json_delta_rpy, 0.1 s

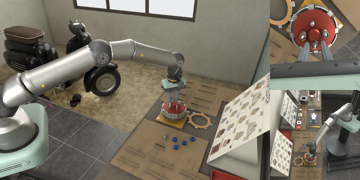R 750 42 870, 0 0 -100, -100 8 0, 28. Base. Camera 289 -692 1506, 28 78 -56, 94 -35 -3

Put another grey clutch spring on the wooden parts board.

{"arm": {"position": {"x": -0.8, "y": 0.4, "z": -0.8}, "grip": 0.09}}
